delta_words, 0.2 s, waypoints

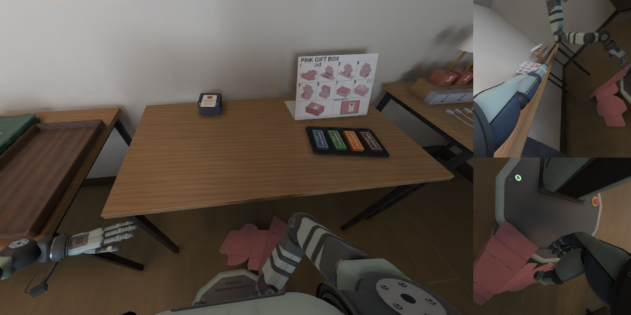R 110 916 20, 33 76 57, -53 64 -55, 50, tips 13 8 104, 17 70 106, 4 70 105, -10 71 102. L -377 585 134, 40 90 17, -84 43 -34, 25, tips 47 -87 62, 23 -120 82, 3 -129 85, -15 -121 82. Base. Camera 1360, 0 76 65, 100 0 0

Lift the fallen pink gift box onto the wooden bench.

R left 24 down 38 near 28 tipaway 7 ccw 4 tipright 2 close 1t500500500i500500500m500500500r500500500 L right 0 tipaway 0 close 1t500500500i500498499m500500500r500500500 B500500500
